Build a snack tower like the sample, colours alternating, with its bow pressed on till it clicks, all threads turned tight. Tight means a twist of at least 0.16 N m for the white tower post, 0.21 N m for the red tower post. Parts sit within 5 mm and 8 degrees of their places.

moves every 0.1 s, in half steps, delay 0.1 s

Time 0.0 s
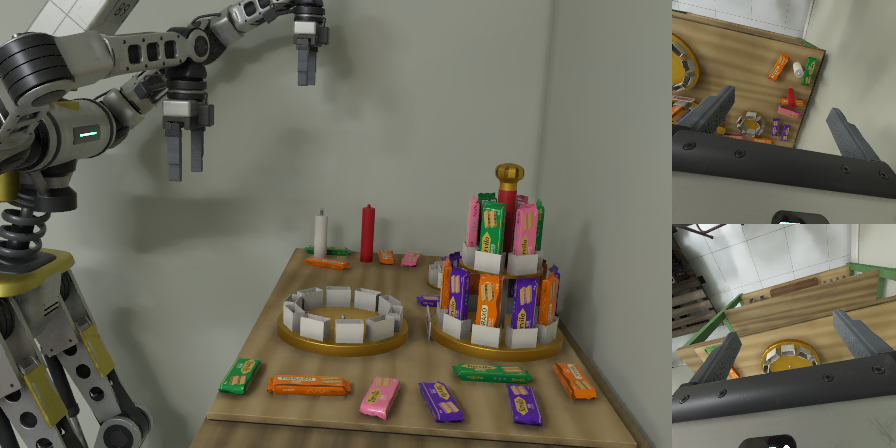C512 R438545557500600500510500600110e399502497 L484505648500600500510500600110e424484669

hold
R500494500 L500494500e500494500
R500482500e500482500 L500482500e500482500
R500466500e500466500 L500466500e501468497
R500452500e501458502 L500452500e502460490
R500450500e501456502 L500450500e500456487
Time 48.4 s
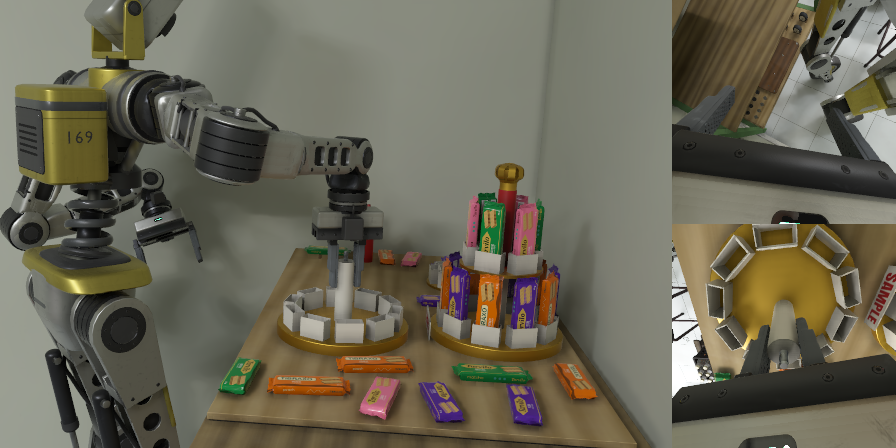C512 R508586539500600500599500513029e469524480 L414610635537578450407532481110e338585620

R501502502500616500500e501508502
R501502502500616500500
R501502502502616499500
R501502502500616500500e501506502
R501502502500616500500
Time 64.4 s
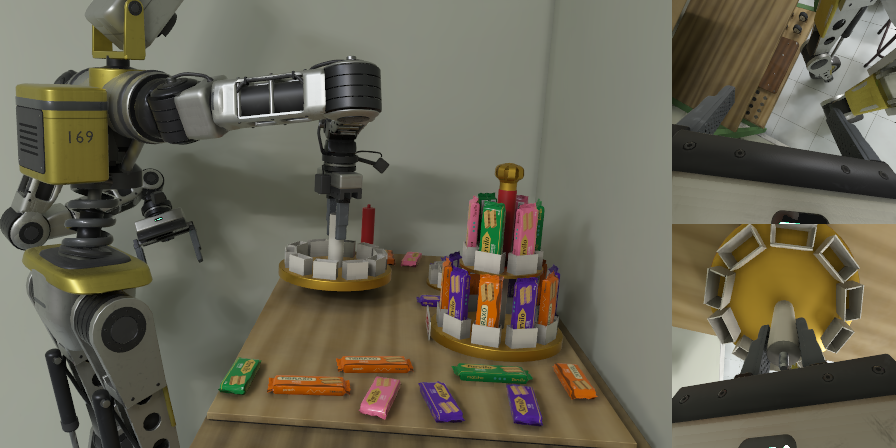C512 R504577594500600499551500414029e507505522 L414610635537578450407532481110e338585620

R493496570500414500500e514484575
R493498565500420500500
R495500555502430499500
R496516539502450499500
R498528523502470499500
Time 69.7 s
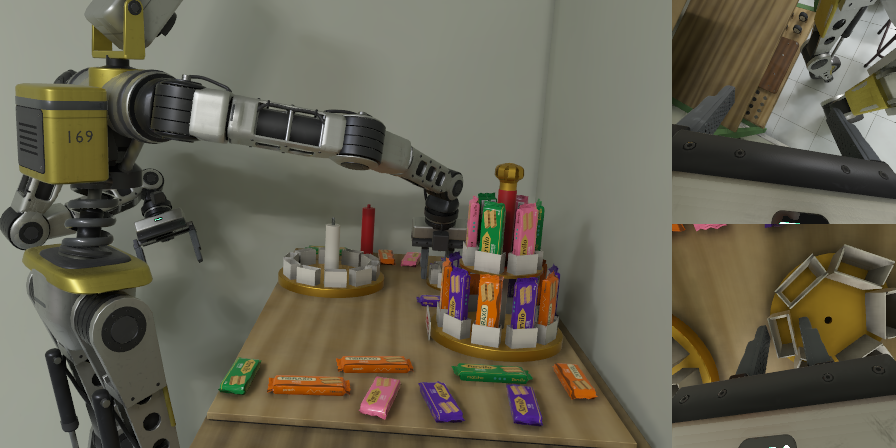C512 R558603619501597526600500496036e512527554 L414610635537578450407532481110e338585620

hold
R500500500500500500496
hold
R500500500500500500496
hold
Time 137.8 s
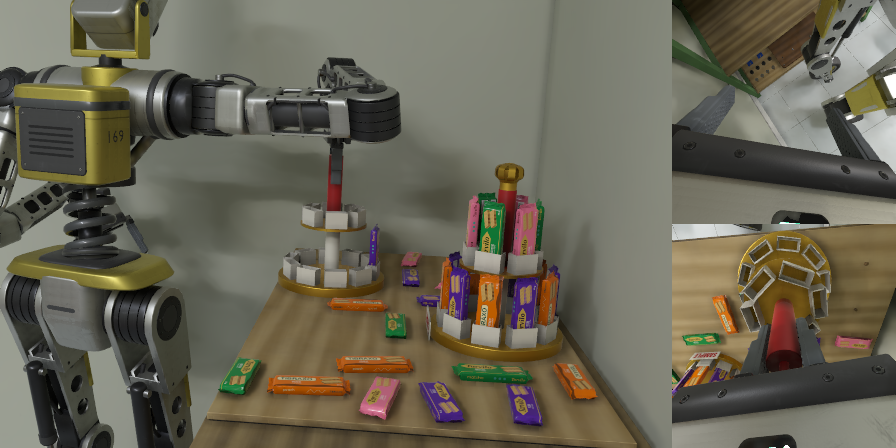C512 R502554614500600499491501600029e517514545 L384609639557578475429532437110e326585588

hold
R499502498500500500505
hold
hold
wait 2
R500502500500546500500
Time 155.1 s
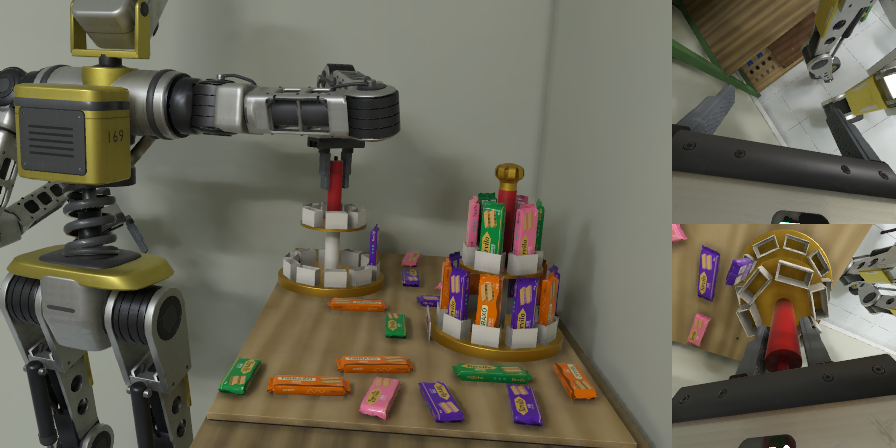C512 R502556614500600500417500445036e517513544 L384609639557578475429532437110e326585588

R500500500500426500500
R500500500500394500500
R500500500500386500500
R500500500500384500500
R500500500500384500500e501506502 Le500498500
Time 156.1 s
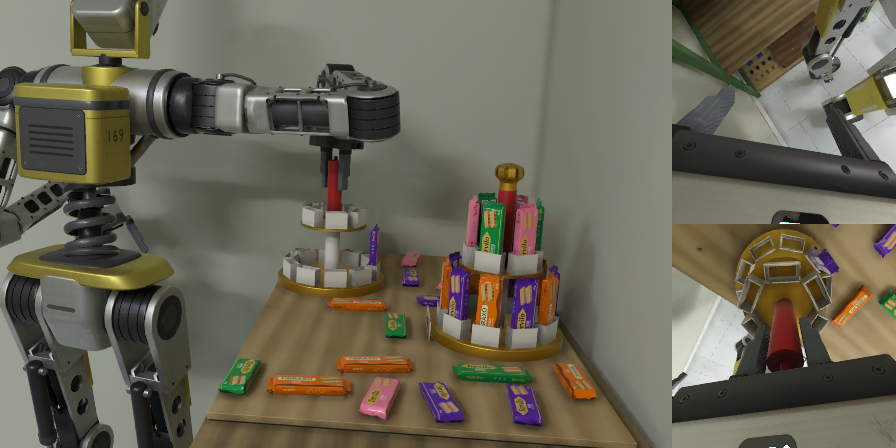C512 R502556614500600500579500439036e517514545 L384609639557578475429532437110e326585588

R502500499500384500500
R500500500501384502500e502504499
R500500500501384502500
R500500500500384500500
R500500500500384500500
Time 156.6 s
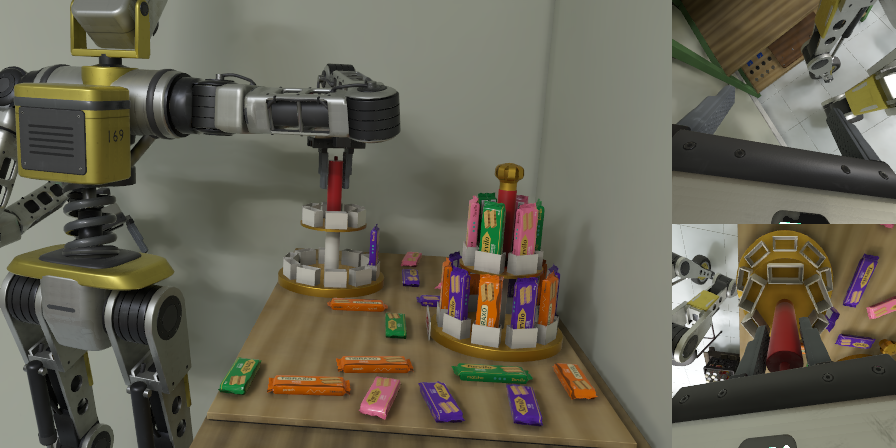C512 R502556614500600500591500542036e517514544 L384609639557578475429532437110e326585588

R500500500500384500500
R500500500500384500500
R500500500500384500500
R500500500500384500500e501506502 Le500498500
R500500500500384500500
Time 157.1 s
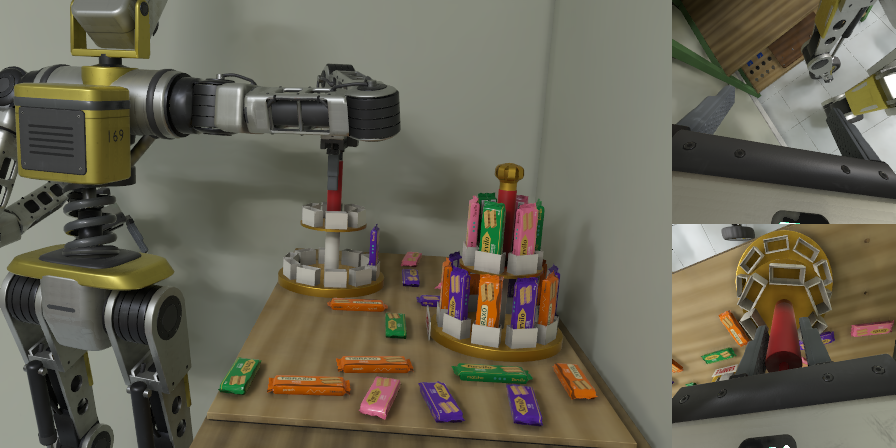C512 R502556614500600500503500600036e517513544 L384609639557578475429532437110e326585588

R500500500500384500500
R500500500500384500500
R500500500500384500500
R500500500500384500500
R500500500500384500500
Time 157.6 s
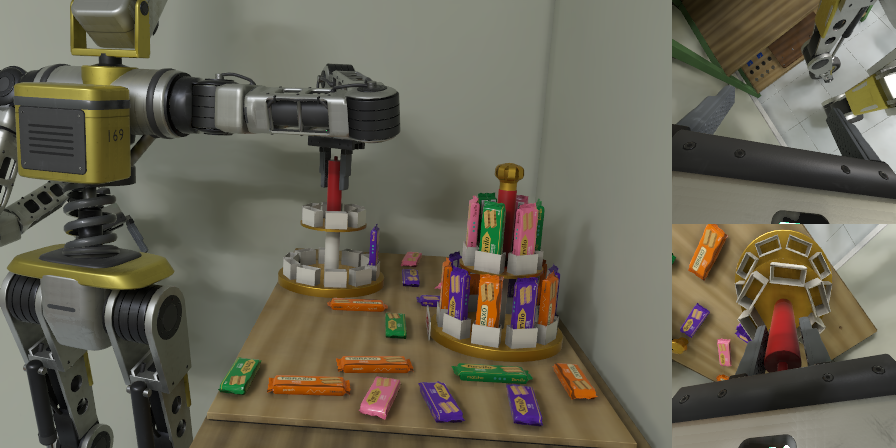C512 R502556614500600500413500548036e517514544 L384609639557578475429532437110e326584588

R500500500500410500500
R500500500500456500500
hold
hold
R500500500500500500490
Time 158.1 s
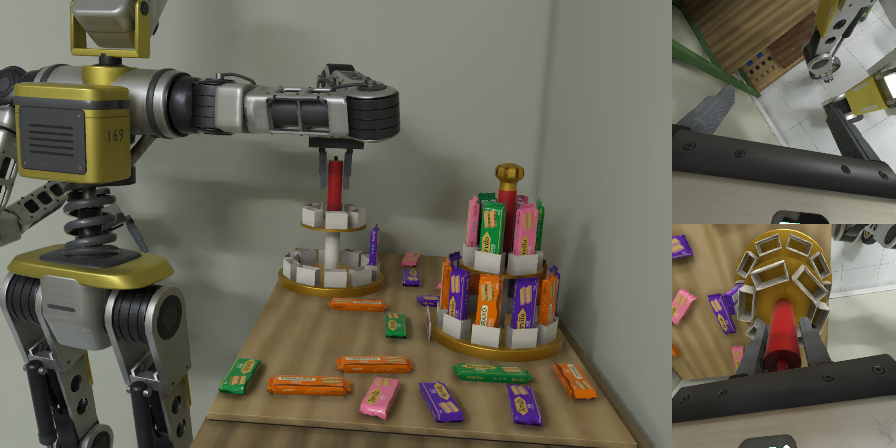C512 R502556614500600500400500498036e517514544 L384609639557578475429532437110e326584588

hold
hold
hold
R500500500500508500495
R500500500500550500500e504506503
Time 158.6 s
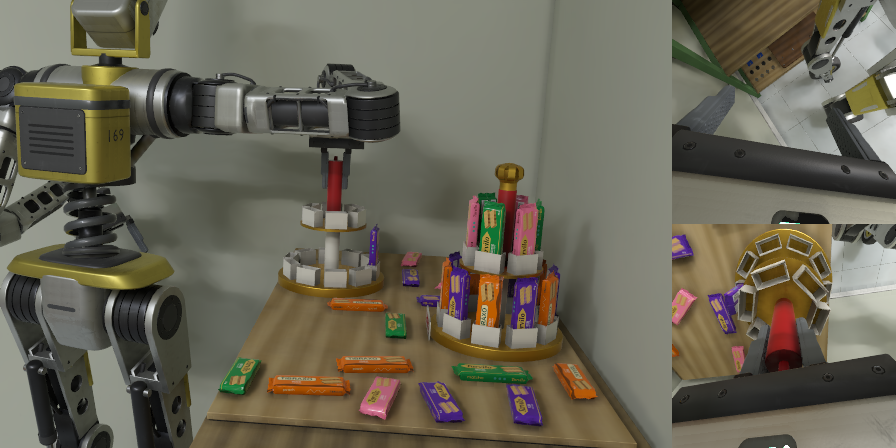C512 R502556614500600500400500499030e517514544 L384609639557578475429532437110e326584588

R498500501500594500500
R498500501498612501500
R497500499500616500500
R497500499500616500500
R498500501498616501500
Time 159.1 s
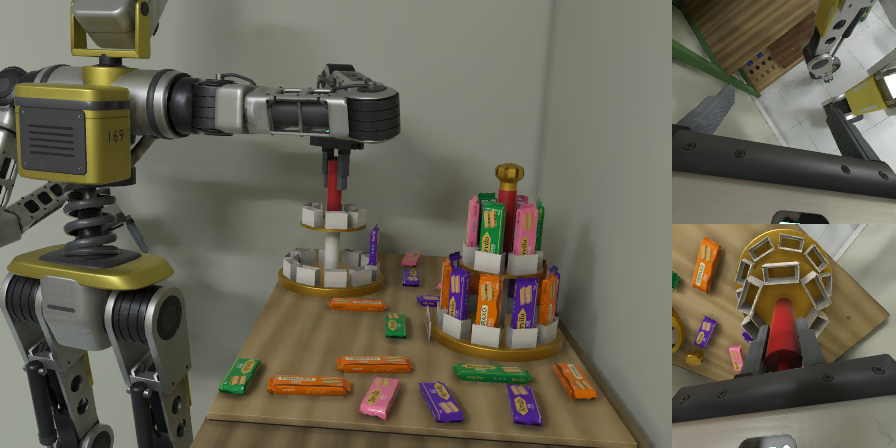C512 R502556614500600500437500578029e517514544 L384609639557578475429532437110e326585588

R498500501500616500500
R497500499500616500500e503504501
R498500501501616502500
R498500501501616502500
R498500501500616500500
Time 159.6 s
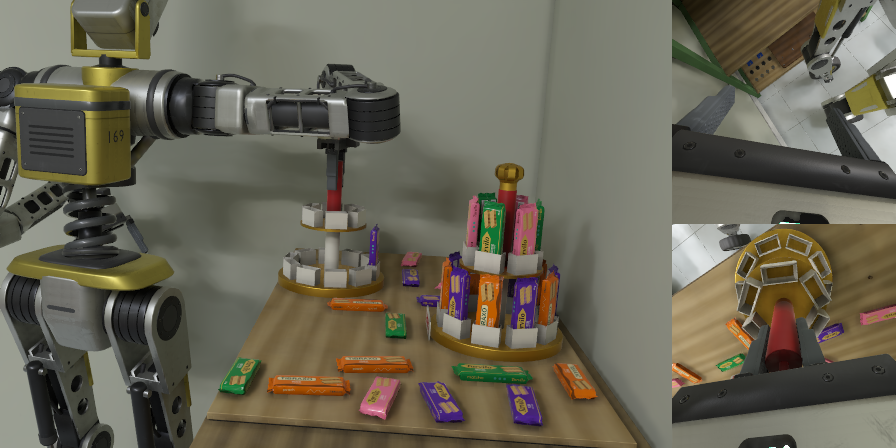C512 R502556614500600500541500591029e517514544 L384609639557578475429532437110e326585588

R498500501501616502500
R498500501501616502500
R496500502500618500500
R498500501500618500500e501506502 Le500498500
R498500501500616500500
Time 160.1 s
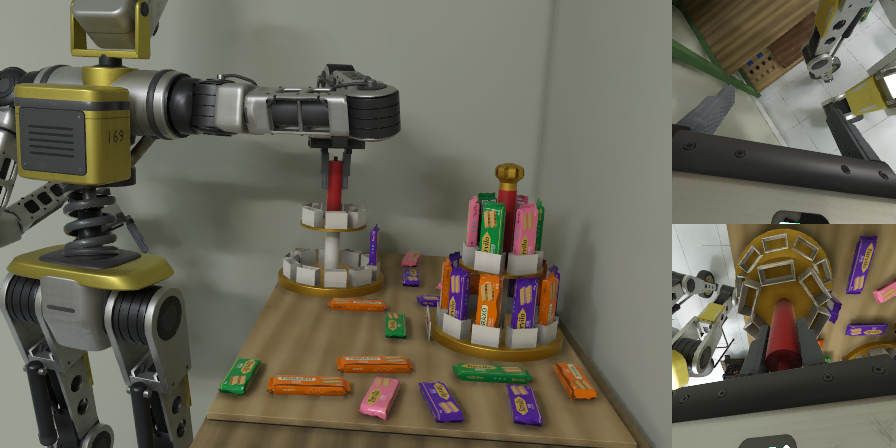C512 R502557614500600500600500505029e517513544 L384609639557578475429532437110e326585588

R499500503500616500500
R499500503500616500500
R499500503500616500500
R498500501500616500500
R500500500500616500500
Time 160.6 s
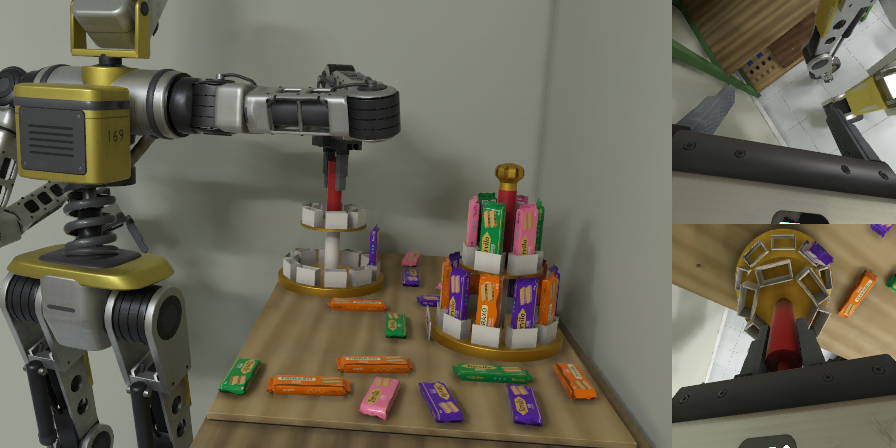C512 R502557614500600500550500413029e517514544 L384609639557578475429532437110e326585588

R500500500500618500500
R500500500500618500500e503504501
R500500500500616500500
R500500500500616500500
R500500500500608500500
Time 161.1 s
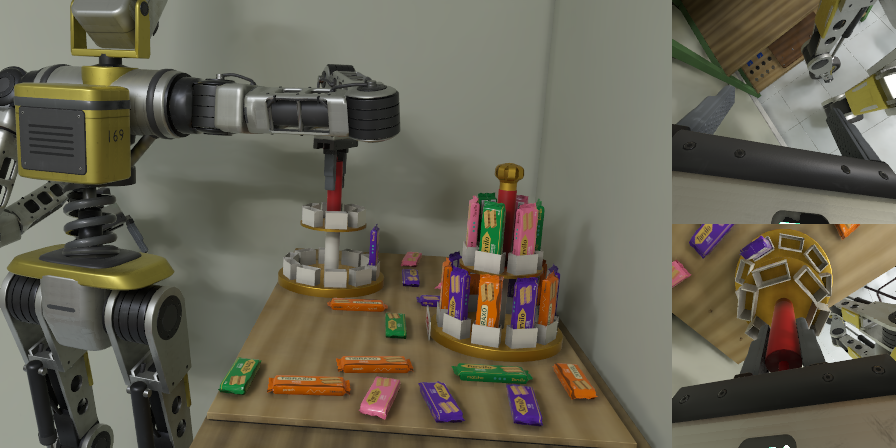C512 R502557614500600500445500416029e517514544 L384609639557578475429532437110e326584588

R500500500500568500500
hold
R500500500500504500500
hold
R500500500500500500510
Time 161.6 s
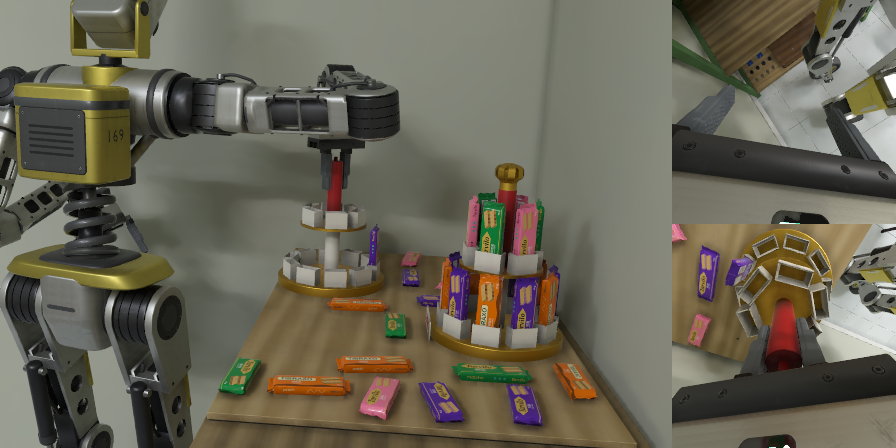C512 R502557614500600500416500446029e517513544 L384609639557578475429532437110e326584588

R500500500500500500507
R500500500500492500500
R500500500500452500500
R500500500500412500500
R500500500500394500500
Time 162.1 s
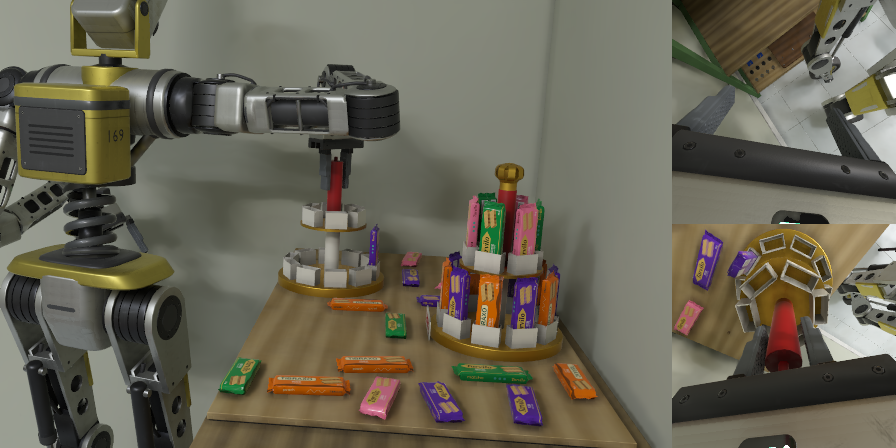C512 R502557614500600500432500427039e517513544 L384609639557578475429532437110e326584588

R500500500500390500500e504506503
R500500500500388500500
R500500500500388500500
R500500500500388500500
R500500500502388499500
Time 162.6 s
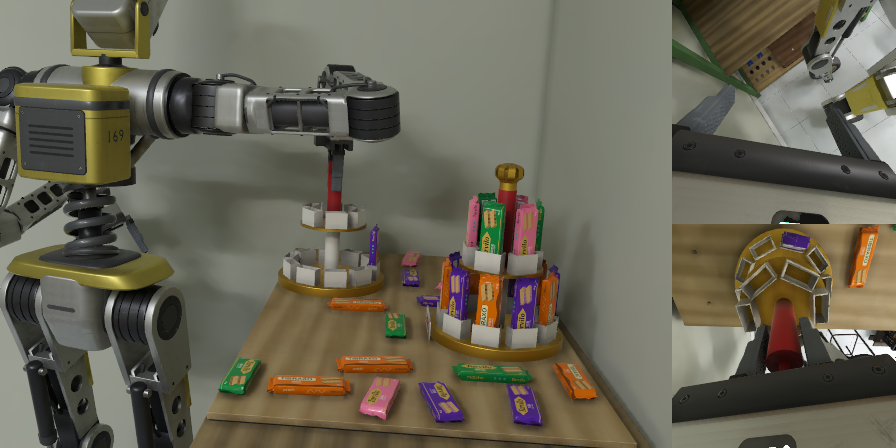C512 R502557614500600500530500404036e517514544 L384609639557578475429532437110e326585588

R500500500502390499500
R500500500500390500500
R500500500500388500500
R500500500500388500500e504506503
R500500500500388500500
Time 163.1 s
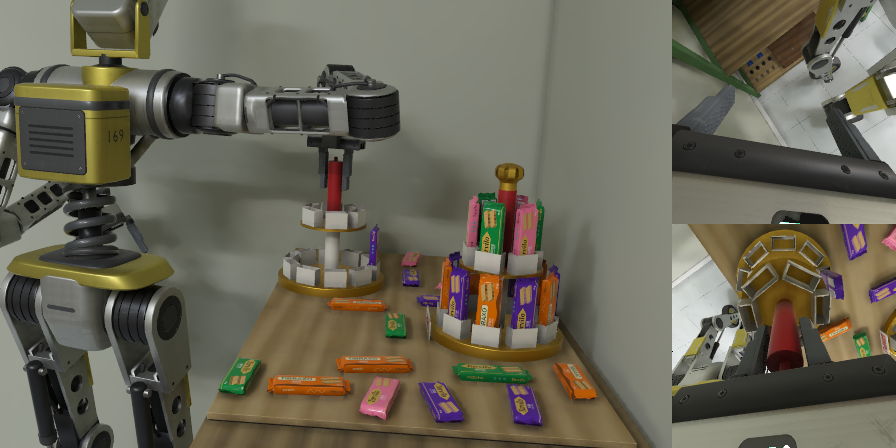C512 R502557614500600500598500478036e517513544 L384609639557578475429532437110e326585588

R500500500500388500500
R500502500500390500500
R500500500500390500500
R500500500500388500500
R500500500500388500500
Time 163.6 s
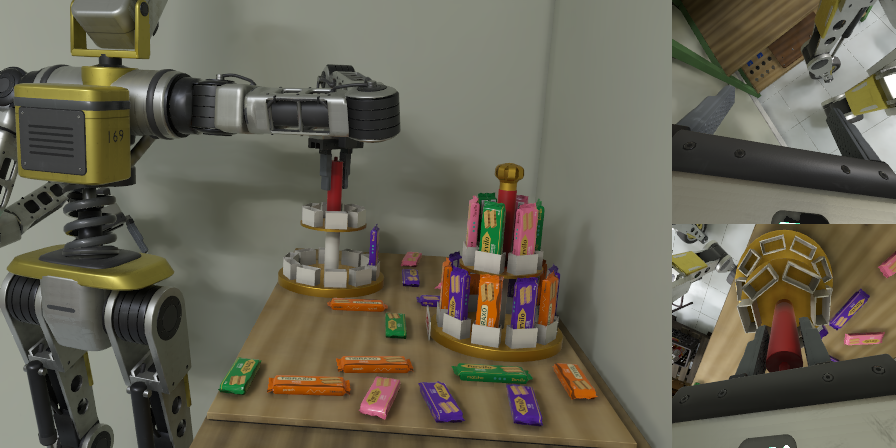C512 R502557614500600500567500574036e517514544 L384609639557578475429532437110e326585588

R500500500500390500500
R500500500500390500500
R500500500500388500500e501508502 Le500498500
R500500500500396500500
R500500500500436500500
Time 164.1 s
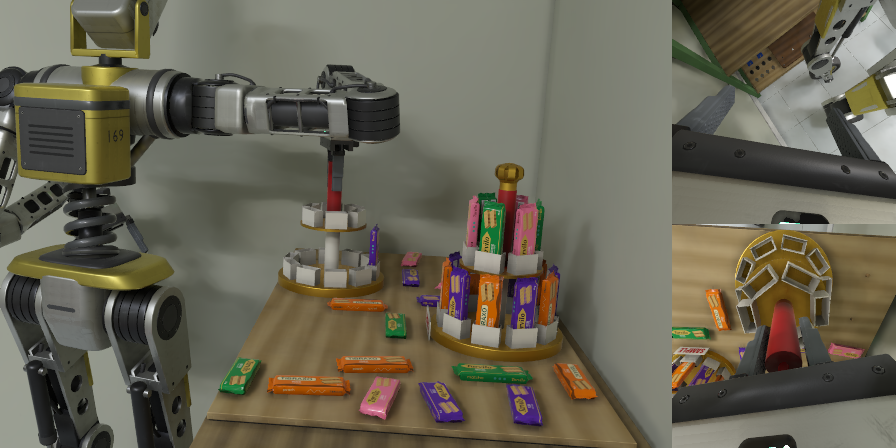C512 R502557614500600500469500595036e517514544 L384609639557578475429532437110e326585588

R500500500498478501500
R500500500500496500500
hold
hold
R500500500500500500487
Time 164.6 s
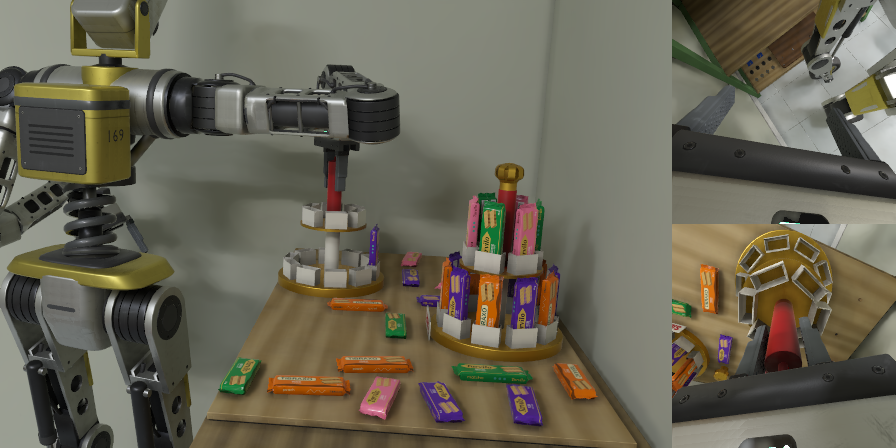C512 R502557614500600500452500587036e517514544 L384609639557578475429532437110e326584588

hold
hold
hold
R498500501500508500500
R498502501500548500492
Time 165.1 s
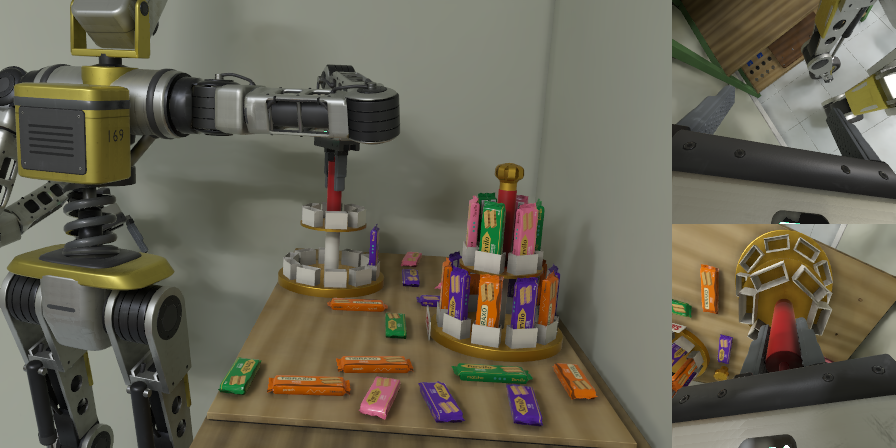C512 R502557614500600500452500588029e517514544 L384609639557578475429532437110e326584588

R500504500500588500500
R500506500500606500500
R500508500500612500500
R500508500500612500500
R500508500500612500500
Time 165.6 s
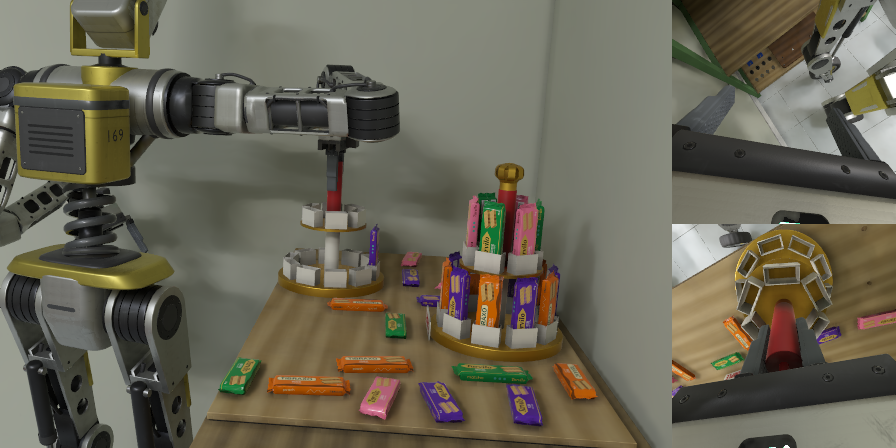C512 R502557614500600500535500594029e517514544 L384609639558578475429532437110e326584588

R500508500500612500500
R500508500500612500500e502504499
R500508500500612500500e502504499
R500508500500612500500e501502497
R498508501500612500500e502502499
